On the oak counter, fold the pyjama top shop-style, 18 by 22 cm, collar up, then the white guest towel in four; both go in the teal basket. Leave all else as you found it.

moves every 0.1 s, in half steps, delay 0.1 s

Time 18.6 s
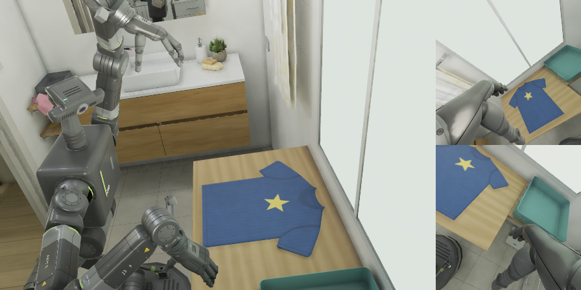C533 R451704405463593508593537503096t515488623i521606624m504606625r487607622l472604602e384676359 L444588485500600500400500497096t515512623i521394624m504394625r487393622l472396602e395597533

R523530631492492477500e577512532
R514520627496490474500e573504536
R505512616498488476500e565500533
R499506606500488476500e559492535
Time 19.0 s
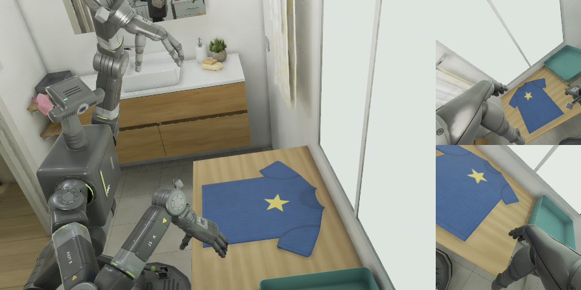C533 R457712431478597501597522506096t515488623i521606624m504606625r487607622l472604602e402680366 L444589485500600500400500497096t515512623i521394624m504394625r487393622l472396602e395597533

R492502593500488478500e551488530
R486500579501488482500e542488527
R485498565501490486500e536490525
R486496551503492488500e526490520
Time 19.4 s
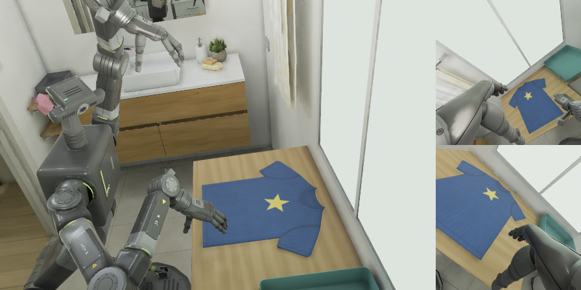C533 R457713451493600499599507515096t515488623i521606624m504606625r487607622l472604602e413678373 L444589485500600500400500497096t515512623i521394624m504394625r487393622l472396602e395597533

R489498537503494492500e517492513
R492498521502496494500e509494507
R497498510
hold
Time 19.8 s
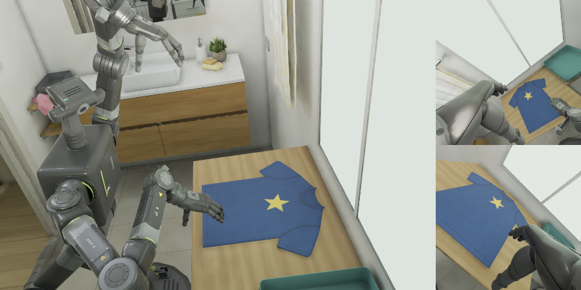C533 R455713459500600500598500519096t515488623i521606624m504606625r487607622l472604602e418676377 L444589485500600500400500497096t515512623i521394624m504394625r487393622l472396602e395597532

R498498502
hold
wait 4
R498496502
hold
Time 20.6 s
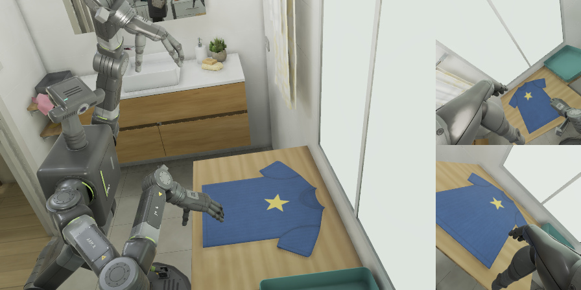C533 R455713459500600500598500519096t515488623i521606624m504606625r487607622l472604602e418676377 L444589485500600500400500497096t515512623i521394624m504394625r487393622l472396602e395597533

hold
hold
Rt500501500i500499500r500498500l500499501 L509518517500500496500t500498500i500501500r500502500l500501501e510494549
R496500502t500507502i500497501m500498500r500496500l500497502 L521538532500502494500t500493502i500504501m500502500r500504500l500503501e520494593
Rt500501501i500499501r500498500l500499501 L528556548499502492500t500496501i500503501m500501500l500502501e527504608
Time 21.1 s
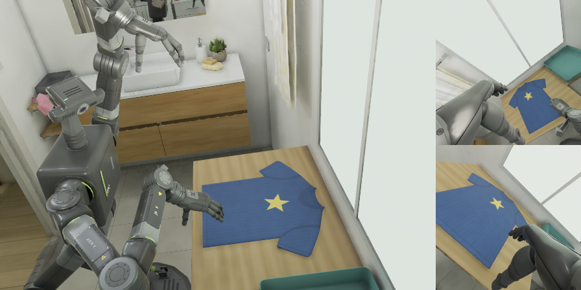C533 R455713459500600500598500519096t515488623i521605624m504606625r487606622l472604602e418676377 L445590485501600500400501497096t515511623i521395624m504394625r487394622l472396602e396597536

R498502504t500507501i500495501m500499500r500496500l500497502 L528560550499502492500t500497501i500504501m500502500r500502500e528514600
Rt500511502i500492502m500498500 L528566550499502492500i500502500m500501500r500502500l500501501e528522594
R498500500t500504501i500498500m500495500r500496500l500497501 L528570548499504492500t500493501i500504501m500502500r500504500l500503502e523524590
R498502500m500495500 L530576552499504492500t500499500i500501500m500502500r500502500l500499500
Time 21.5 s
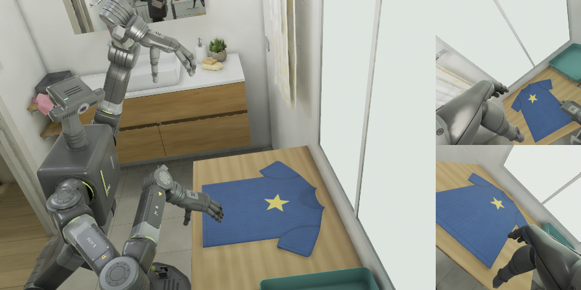C533 R455713460500600500598500519090t515496625i521596627m504604625r488601622l472600604e418676377 L451602495507600500400507499094t515507625i521400626m504396625r488398622l472398604e402599558

Rt500498499m500495500r500496500 L528578554499504492500t500497499i500504500m500505500r500504500l500502501
R498502502i500505498m500496500l500499501 L527584556499502492500t500500499m500505500l500503502
R496502502i500501498m500495500r500496500l500497502 L524588554500502494500t500497499i500503499m500505500r500505500l500504502
R496502502t500501499i500500498m500496500 L522592552500504494500t500498500i500502500m500505500l500503501e510546575
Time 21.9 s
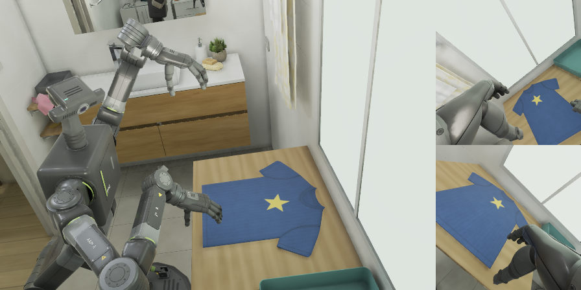C533 R454714459500600500598500519084t515498625i521595627m504598625r488597622l472599605e418676377 L458619505513599500401513501085t515502624i521404626m504400625r488402622l472402605e406606576

Rt500503500i500505499m500499500 L520594551500504494500t500493501i500503500m500502500r500504500l500504502e506546570
R498502502500498500500t500516501i500498501m500495500r500497500l500498501 L514596545500504496500t500483501i500508501m500505500l500502501e505548564
R496502500t500503500i500497499r500496500l500496501 L511600541500504498500t500497500i500504500r500504500e505550558
R496502500t500501499i500493499 L507600536500504498500m500505500l501502501
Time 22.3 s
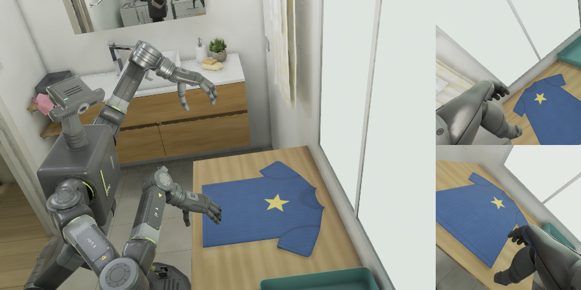C533 R454715460500600500598500520079t515502625i521599626m504594625r488594622l472595607e418677377 L463639516517599499401517504072t515494625i521409626m504405625r488407622l472406607e408616591

R496502500t500499499i500497498m500497500r500496500l500497501 L501600532500504500500t500501499i500501499m500502500r500504500l501504501
Rt500502500i500503500 L496600526500504502500t500501500i500501500m500502500r500502500l500502501
R498502500t500512500i500498501m500495500r500496500l501497501 L494598525500504502500t500497500i500502500r500504500l500504501e503544534
R498502500t500502500i500498500m500498500r500498500 L490598523500504502500t500489500i500506500m500505500e500542530
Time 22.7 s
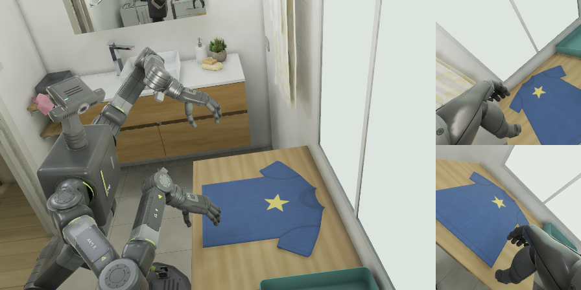C533 R454716459500600500598500520070t515505624i521593626m504589625r488589622l472591608e417677376 L464661522517599498402517507068t515493624i521412625m504409625r488411621l473409608e409627601

R498502500t500502500i500493499m500496500r500496500l500496501 L488596521500504504500t500497500i500504500r500504500l500505501e502544528
R496502500i500493499l500497500 L486594519500504506500m500505500l500502500e504544524
Rt500508500i500502500r500498500l500499500 L483592517500504506500t500497500i500503500m500502500r500504500l500503500e504542520
R496502500t500501500i500499500m500498500r500498500l500499500 L479588514501504508500t500488499i500507500m500502500
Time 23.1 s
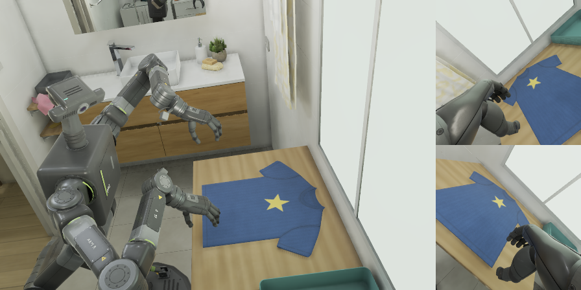C533 R454716459500600500598500520061t515510625i521586625m504585625r488585622l472586609e417677376 L462682527514599498401514510059t515489625i521416625m504414625r488415621l472414610e410636607

Rt500503500i500496500m500495500r500495500l500496500 L477584512503504508500t500497500i500504500m500504500r500504500l500503500
R498502500i500492500m500496500r500496500 L477576510501502508500m500505500
Rt500503500i500496500m500495500r500495500l500496500 L476572506501502508500t500498500i500502500m500502500r500504500l500504500
R498500500i500495500l500497500 L476568504501502510500t499500500i500502500m500502500r500502500l500501500e508526503
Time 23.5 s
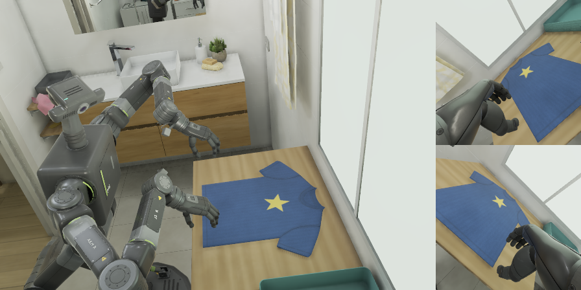C533 R454717460500600500598500520053t515514625i521583626m504580625r488581622l473583609e417678376 L458700529509600499401509512049t515484625i521421625m504419625r488419622l473417609e411645610

R498500500t500503500i500495500m500496500r500496500l500496500 L474564504501504510500t500498500r500504500l500504500e506524502
R496500500t500503500i500495500 L476558502501504508500t501490498i500506499m500505499e508524499
Rt500505499 L478548502502502506500t500499500i500502500m500504500
Rt500512498i500494499m500496499 L484530501t500495499i500503500m500502500
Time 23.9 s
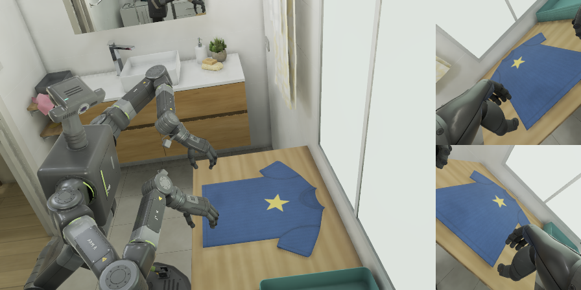C533 R454717460500600500598500520044t515517625i521577626m504576625r488577622l472578609e417678376 L453714530502600499401502515042t515480624i521424625m504421625r488423622l473421609e413650611

R498500500t499500500i500499500m499500500 L492510501500500502500t499505501i500499501m500501501
Rt500497501m500501500 Li500499500m500501500
Rt500494501
hold
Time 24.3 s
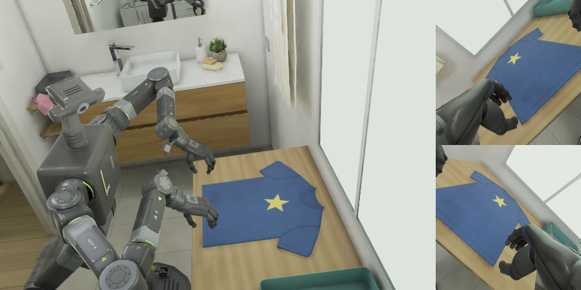C533 R453718460500600500598500520039t515521624i521574626m504575625r488576622l472578609e417678376 L451718530500600500401500515040t515480624i521425626m504424625r488424622l472422609e413652611

hold
hold
L498496500
hold
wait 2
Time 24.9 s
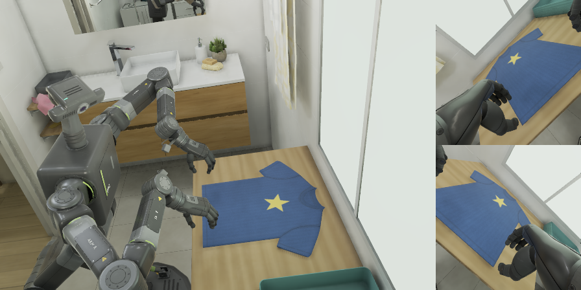C533 R453718460500600500598500520042t515518625i521575626m504575625r488576622l472578609e417678376 L451717530500600500401500515042t515481625i521425625m504424625r488424622l472422609e413652611

R502514502 L500514500
R506534505500498500500 L502534502500498500500
R509548507 L502550502500496500500
R511552507500496500500 L502554502500496500500
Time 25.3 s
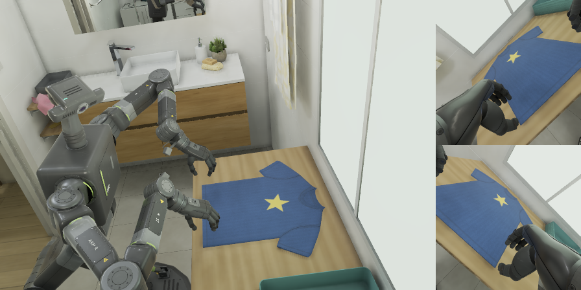C533 R454722460500600500598500521042t515518625i521575626m504576625r488576622l472578609e417680377 L452722530500600500401500514042t515481625i521425625m504424625r488424622l472422609e414654610

R508550505 L502550502500496500500e515524491
R506542503500498500500 L502540500
R502522502 L500522500500498498500
R500506502
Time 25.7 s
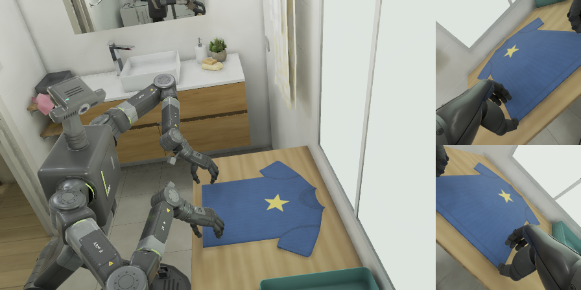C533 R456732461499600500597501523042t515518625i521575626m504576625r488576622l472578609e417686378 L452732530500600500401500512042t515481625i521425625m504424625r488424622l472422609e417660609

hold
R498498500
hold
hold
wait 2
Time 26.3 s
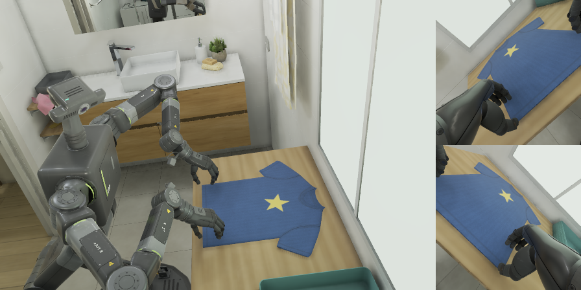C533 R457733461500600500597500523042t515518625i521575626m504576625r488576622l472578609e417686378 L452733530500600500401500511042t515481625i521425625m504424625r488424622l472422609e418660609

R498496498
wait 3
R498500500 L498500500
R498504500 L498504500
R498506500 L498506500
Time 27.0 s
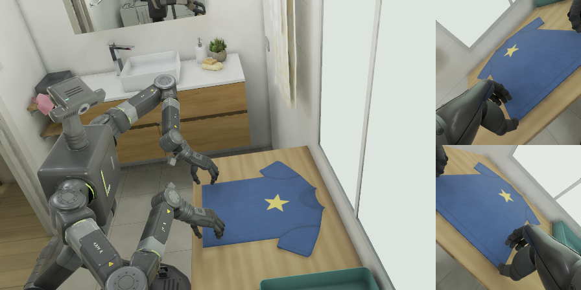C533 R457733461500600500597500523042t515518625i521575626m504576625r488576622l472578609e417686377 L452733530500600500401500511042t515481625i521425625m504424625r488424622l472422609e418661609

R498506500 L498506500
R498506500 L498506500
R498508500 L498506500
R498506500 L498506500
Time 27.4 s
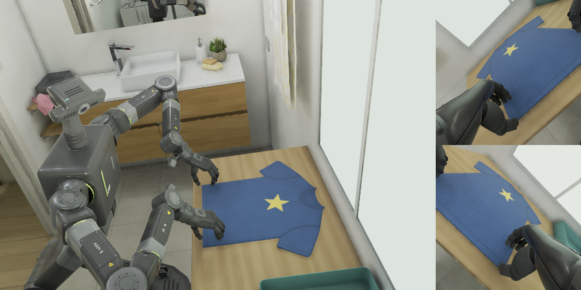C533 R457734461500600500597500523042t515518625i521575626m504576625r488576622l472578609e416687377 L452734530500600500401500511042t515481625i521425625m504424625r488424622l472422609e418662609

R498506500 L498506500
R498506500 L498506500
R498506500e500496500 L498506500
R498506500 L498506500
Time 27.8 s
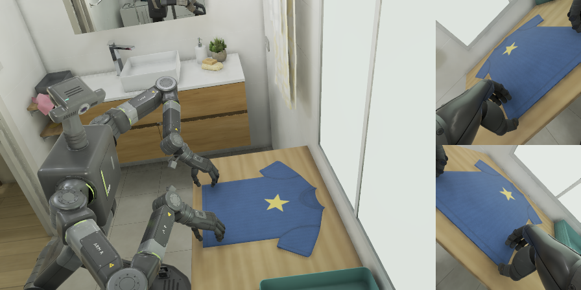C533 R457736461500600500597500523042t515518625i521575626m504576625r488576622l472578609e416688378 L452736530500600500401500511042t515481625i521425625m504424625r488424622l472422609e418663608

R498506500 L498506500
R498508500 L498508500
R498506500 L498508500
R498506500 L498506500
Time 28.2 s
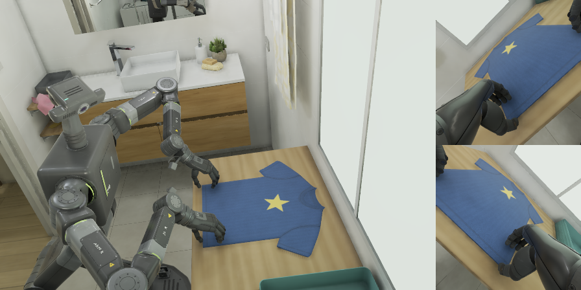C533 R457738461500600500597500523042t515518625i521575626m504576625r488576622l472578609e416688378 L452738530500600500401500511042t515481625i521425625m504424625r488424622l472422609e419664608

R498506500 L498506500
R498506500 L498506500
R498506500 L498506500
R498498500i501501500 L498498500
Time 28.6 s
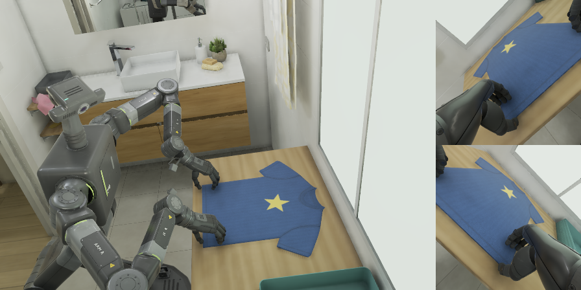C533 R457739461500600500597500523042t515518625i520575626m504575625r488576622l472578609e416689378 L452739530500600500401500511042t515481625i521425625m504425625r488424622l472422609e419665608

hold
hold
hold
hold
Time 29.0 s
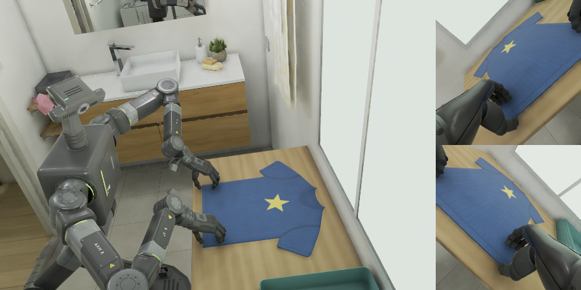C533 R457739461500600500597500523042t515518625i521575625m504575625r488576622l472578609e416689378 L452739530500600500401500511042t515482625i521425625m504425625r488424622l472422609e419665608

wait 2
R498500500m499500501 L498500500i501500501m499500501
R498502500 L498502500
R498504500 L498504500
R498504500 Li500499500
hold
Ri500501500 Lm500499500
R498506500 L498506500
Rt500503500i500498500m500497500r500498500l500498500 Lt500497500i500502500m500502500r500502500l500501500
Rt500507499i500497500m500498500r500493500l500494500 L498504500t501495499i500503499m500501500r500507500l500507500
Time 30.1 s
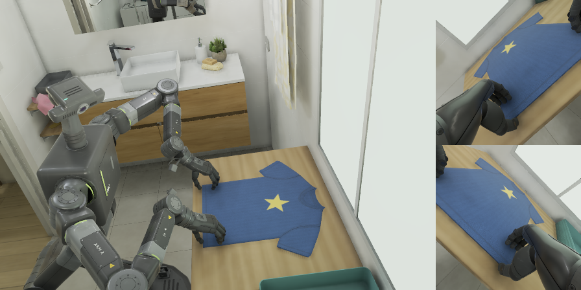C533 R457739461501600500597499523042t515518625i521575625m504575625r488576622l472578609e416689378 L452740530501600500401501511041t515482625i521425626m504425625r488424622l472422609e419666608

R498504500t501514497i500493499m501496499l500494500 Lt501489498i500506499m500503499l500507500
Rt501519496i500490498m501494499r500495500l500495500 Lt501485497i500509499m500505499r500505500l500506500
R496504498t501516496i500490498m500494499r500497500l500497500 L496504500t501487497i500509499r500503500
Rt501511497i500491498m500494499r500497500l500496500 L496504500t501484495i500511497m500506499r500503500l500503500
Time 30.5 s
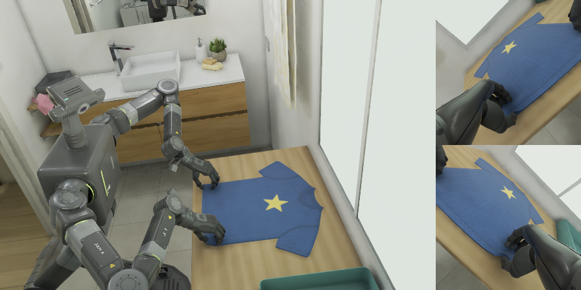C533 R457740461500600500597500523019t516535621i521567624m504570624r488569622l472571609e416689378 L453740530501600500401501511023t516468622i521431625m504429624r488431622l472430609e419666608

Rt500503500i500495500m500496500r500496500l500495500 Lt501492498i500507499r500504500l500504500
R498504500t499496502i500499501m500498501r500496500 Lt500500501i500503500m500503500r500504500
Rt499494503r500496500l500496500 L498504500t499506503i500500501m500501501r500504500l500504500
Rt499494502i500501501m500499501r500496500l500497500 Lt499507503i500499501r500503500
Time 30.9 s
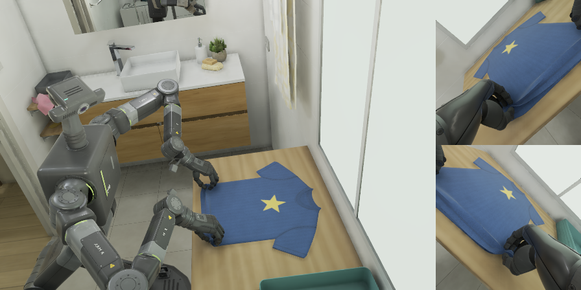C533 R457740461500600500597500523011t516538621i521562624m504565624r488564622l472566609e416689378 L453740530501600500401501511009t516461621i521438624m504435623r488436622l472434609e419666608

Rl500497500 Lt499506502m500500501r500503500l500503500
R498506498t500497501r500498500 Ll500502500
Rt500498501i500502501 Lt500503501i500498501m500500501l500502500
Rt500497501r500501500l500501500 Lt500503501i500497501m500499501r500499500l500499500
Rt500496501i500504501m500502501r500504500l500504500 Lt500505501i500496501m500498501r500496500l500496500
Rt500495501i500505501m500503501r500507500l500507500 Lt500506501i500494501r500493500l500493500
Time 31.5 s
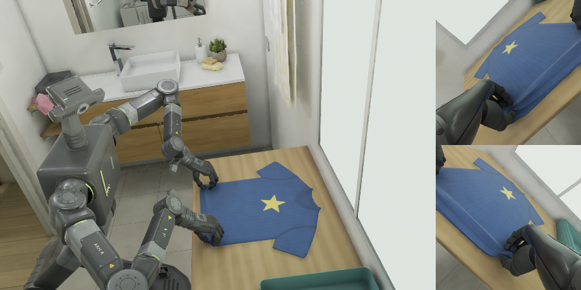C533 R457740461501600500597499523016t515532624i521562624m504564624r488561622l472563609e416689378 L453740530501600500401501511015t515467623i521438624m504435624r488439622l472437609e419666608

R498504498i500505501 Lt500506501m500497501
Rt500496500i500506501m500503501 Lt500506501i501494501
Rt500499500i500502501m500500501r500499500l500499500 L498504502t500503501i501498501m500500501r500502500l500501500
R500506500t500501500 Lt500498500m500499501r500506500l500505500
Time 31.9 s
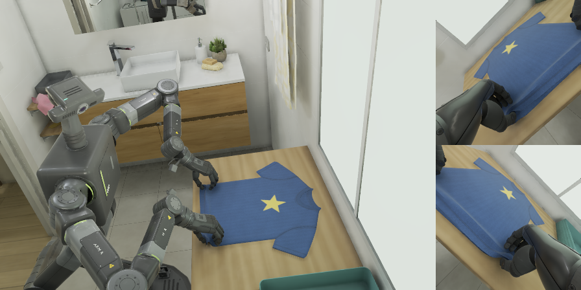C533 R456740461500600500597500523023t515527624i521564625m504566625r488567622l472569609e416689378 L452740530501600500401501511020t515470624i521436624m504434624r488432622l472431609e419666608

Rt500504499m500501500r500496500l501495500 Lt501492498i500502500m500501500
Rt500509498i500499500m500499500r500495500l501495500 Lt501488497i500504499m500502500l501504500
R498504498t501513497i500496499m500498500 Lt501489497i500505499
Rt502518494i500492497m500496499l500498500 L498506500t501485495i499508498m500504499r500501500
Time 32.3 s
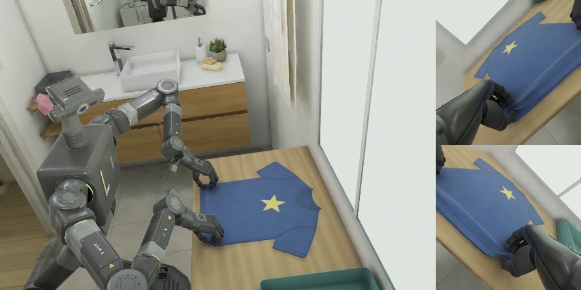C533 R457740461500600500597500523018t515531624i521563625m504565624r488564622l473565609e416689378 L452740530501600500401501511012t516464622i521437624m504436624r488438622l472436609e419666608

Rt503522491i500488496m500494498r500498500 Lt501485494i499509498m500505499l500501500
R498504500t502520491i500489496m500494498l500498500 Lt502484492i499510496m500506498r500502500l500502500
R498504500i499488496 Lt502485494i500510497r500502500l500503500
Rm500495499r500498500l500498500 Lt502487495m500504499r500503500
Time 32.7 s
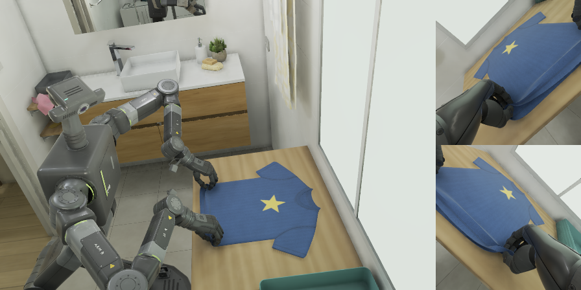C533 R457740461500600500597500523002t517543620i521560624m504561623r488560622l473563609e416689378 L453740530501600500401501511000t516455620i520441624m504440623r488439622l473437609e419666608

Rt502518491i499487496m500494498l500498500 Lt502486494i500511497m500505499
R498506498t502519491r500498500 Lt502483492i499513496m500506499r500502500l500502500
Ri500486495m500494498 Lt502483491i499514495r500502500
Rt503520490r500498500l500499500 Lt502481491i499515495m501505499l500502500
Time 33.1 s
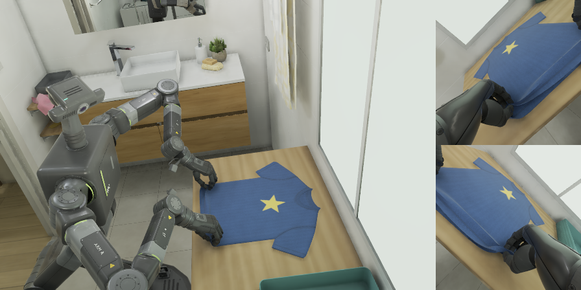C533 R457740461500600500597500523002t516543621i520560624m504560624r488558622l473560609e416689378 L453740530501600500401501511000t517454620i521440624m504443623r488442622l473440609e419666608

R500506498t503521490i500485495m501493498 Lt502481490m501505498r500502500l500502500
Rl500499500 Li499516495
Rl500499500 Lt502480490i500517494m500506498r500502500
Ri500484494m500493497r500499500l500498500 Ll500501500
R498504498t502522489 Lt502479489
Lt502479489m500506497r500501500l500502500
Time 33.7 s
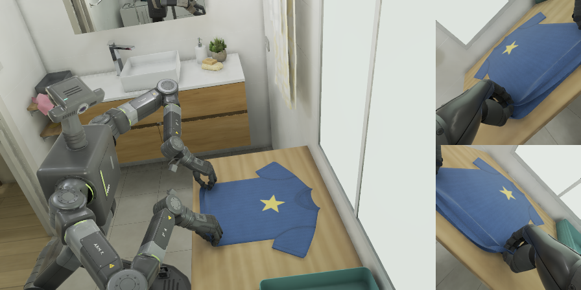C533 R457740461500600500597500523001t516543621i521559624m504559624r488556622l472558609e416689378 L453740530501600500401501511000t517454621i522441625m504445624r488446622l472443610e419666608

hold
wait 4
R500502500 L498504500
R502492500 L500494500
R504480500500500500500 L504480500i497517493
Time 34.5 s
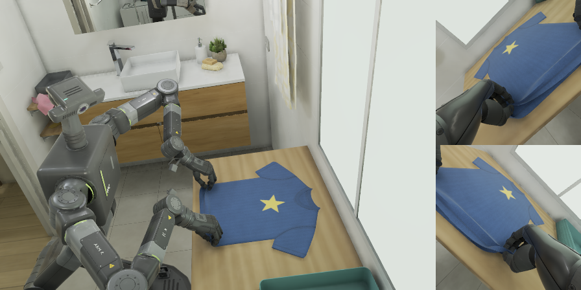C533 R457739461500600500597500523001t517543621i521560625m504559624r488556622l472557609e416689378 L452740530501600500401501511000t517453621i523441625m503446623r488446622l472445609e419666608

R506466502m501492497r500499500 L508468499
R506460502500500498500t502522489 L508460501500498498500
R506458502500500498500 L508458501i499518493
R506456500500500498500 L508456501
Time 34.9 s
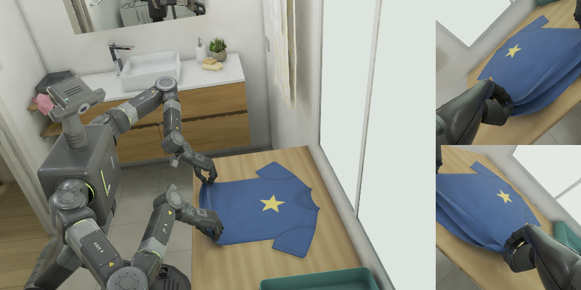C533 R458733461501600500597499523001t517544621i521560625m505559625r488555622l472557609e417687378 L454733530501600500401501510000t516453621i521440625m503446623r488446622l472445609e418663609

R506452502502500496500i499483494 L508452499500500498500e494470498
R506452502 L508450501500498496500e492468501
R506448500502502496500t502523489l500499500 L508448499
R506446500500502496500m500492497 L508448501500500496500
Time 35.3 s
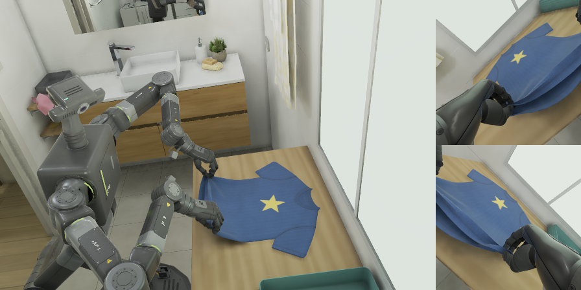C533 R460723461503600501597497522001t517543622i522560625m505559625r488555622l472557609e418683378 L456724530503600500401503510000t517453621i521440625m503446623r488446622l472445609e417657609

R506444500502500494500i498482493r500499500 L508446501500500494500
R506442502501500492500m500491497l500499500 L506442502499500492500
R506440502501500492500t502524488m500491496e506470502 L506440500499500492500
R506438502501500490500e504468500 L506438500499500490500e484470499
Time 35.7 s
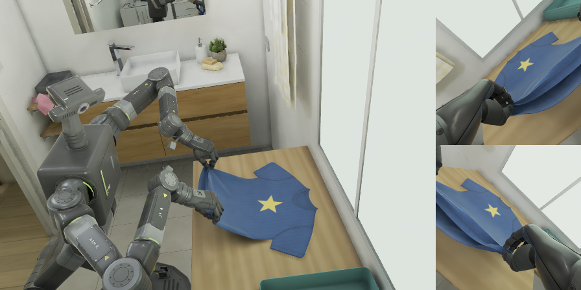C533 R462712461508600502597492522001t517544622i522560625m504559625r488554622l472556609e419678378 L458712531507600499401507510000t517453621i521440625m503446623r488446622l472445609e414652610

R506436500503500488500m500491496r500499500 L508436501499500488500
R506436500503500486500 L506434502499500486500
R506436500503500486500i498481493 L504436502499500486500
R506434502503500486500l500499500 L506434500499500484500
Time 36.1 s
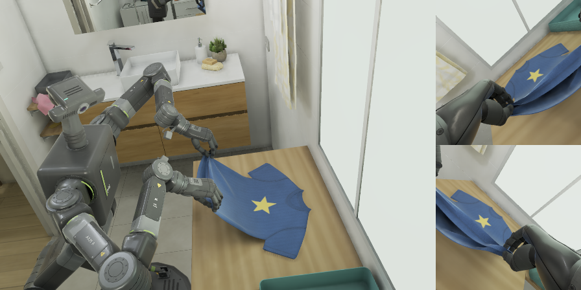C533 R464699462517599503596483522001t517544622i521560626m504559625r488553622l472555609e419673378 L460699531516599498402516509000t517453621i521440625m503446623r488446622l472445609e411647611

R504432500505500486500 L504434500499500484500
R502432500505500486500i500480492m501490496 L504432500499500484500e482474501
R500430500503500484500e498470496 L500430500499500484500
R500432500503500486500t503525487 L500430500499500486500
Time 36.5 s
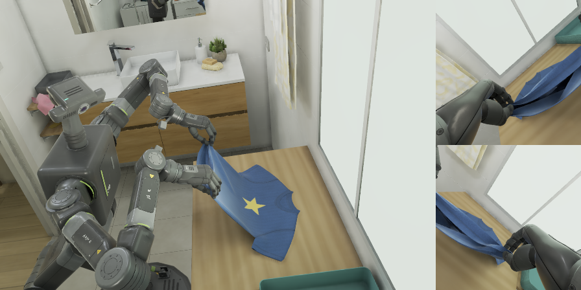C533 R465685462527596506594473521001t516544622i520560626m504559625r488553622l472554609e419668378 L462685531527596497404527509000t517453621i521440625m503446623r488446622l472445609e408642612

R498430500503500488500r500499500 L498430500499500486500
R496432500503500488500 L496432500499500488500
R494430500503500488500 L494432500499500488500
R490432499503500488500 L492432501499500488500
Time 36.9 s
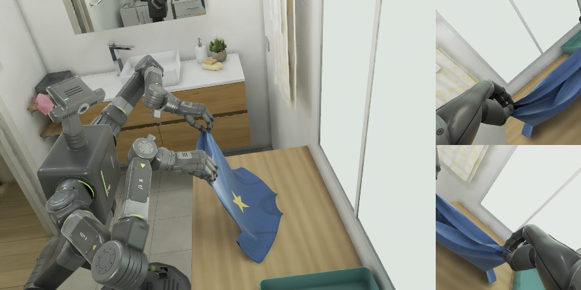C533 R466671462536593508591463520000t517544622i521560626m504559626r488552622l472554609e419662378 L462671530536593497407536509000t517452621i521440625m503446623r488446622l472445609e404638612

R488432499501500490500 L488434501499500490500e480476500
R486434499501500490500 L486432499499500490500e480474498
R484434499503500490500 L484434499499500490500e482476497
R482438499503500490500 L482438499499500490500
